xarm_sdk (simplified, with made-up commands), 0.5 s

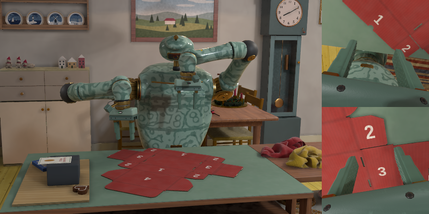R 458 -268 116, 5 6 -100, -55 -83 -8, 56. L 371 12 223, 0 -1 -100, -5 -100 1, 56. Base. Camera 2117 -384 545, -97 16 -18, 16 99 1
right.set_servo_cartesian([457.8, -267.7, 116.2, -175.4, -0.4, -33.7])
right.set_gripper_position(435)
left.set_servo_cartesian([371.4, 12.4, 222.6, 179.6, 0.0, -2.9])
left.set_gripper_position(435)
base.move(0.0, 0.0, 0.0)

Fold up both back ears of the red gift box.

right.set_servo_cartesian([456.9, -267.2, 63.2, -175.3, -0.3, -33.7])
left.set_servo_cartesian([468.7, 11.5, 168.4, 177.7, -0.2, -13.8])
base.move(-0.2, 0.0, 0.0)
